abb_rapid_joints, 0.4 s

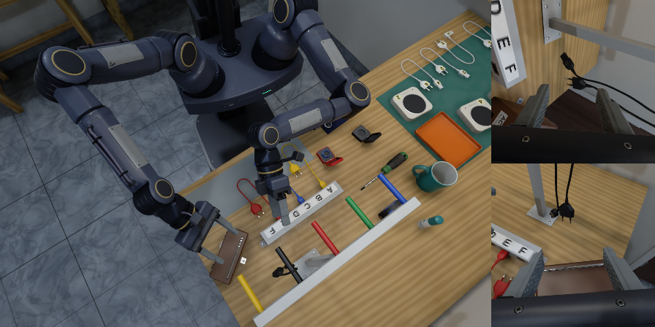R joints 46 40 45 89 -11 24 118, 634 -267 196, 64 44 -63, 65 -74 14, 70. L joints 6 98 86 88 26 -85 168, 621 -107 171, 83 -13 -54, 56 9 83, 55. Torso joints 495. Base. Camera 716 -227 938, -33 11 -94, 39 92 -3
T_ROB_R: MoveAbsJ [46.4,39.9,45.5,88.7,-11.0,24.1,118.1], vmax, fine, tool0;
T_ROB_R: g_MoveTo 69.8;
T_ROB_L: MoveAbsJ [6.3,97.5,85.5,88.3,25.9,-85.2,168.3], vmax, fine, tool0;
T_ROB_L: g_MoveTo 54.9;
Set_torso [494.7];
Set_base [0.0,0.0,0.0];

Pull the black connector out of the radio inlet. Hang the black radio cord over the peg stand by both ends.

Stop;
